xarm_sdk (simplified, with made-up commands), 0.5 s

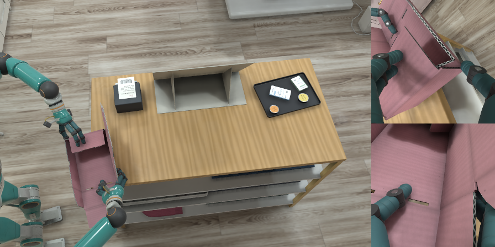R 541 -78 848, -4 85 -53, 94 21 27, 60, tips 0 -39 146, 12 38 147, -12 38 147. L 424 110 881, 13 -69 -71, -60 52 -61, 84, tips 0 48 146, 12 -49 146, -12 -58 145. Base. Camera 697 -610 2203, 14 45 -88, 96 -27 1
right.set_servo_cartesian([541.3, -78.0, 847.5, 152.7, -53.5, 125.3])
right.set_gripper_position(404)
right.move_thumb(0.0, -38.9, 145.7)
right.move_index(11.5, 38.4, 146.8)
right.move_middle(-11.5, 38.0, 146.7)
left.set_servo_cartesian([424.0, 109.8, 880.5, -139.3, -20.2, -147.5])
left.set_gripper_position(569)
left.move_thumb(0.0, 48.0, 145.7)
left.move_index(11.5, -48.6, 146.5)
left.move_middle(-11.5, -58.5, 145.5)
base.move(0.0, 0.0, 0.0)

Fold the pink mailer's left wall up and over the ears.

right.set_servo_cartesian([540.0, -80.0, 840.0, 147.6, -50.5, 128.9])
right.set_gripper_position(388)
right.move_thumb(0.0, -40.3, 146.3)
right.move_index(11.5, 28.7, 144.9)
right.move_middle(-11.5, 37.6, 146.8)
left.set_servo_cartesian([444.4, 121.1, 882.1, -154.1, -6.8, -165.3])
left.set_gripper_position(503)
left.move_thumb(0.0, 45.8, 145.6)
left.move_index(11.5, -46.1, 146.8)
left.move_middle(-11.5, -48.5, 146.7)
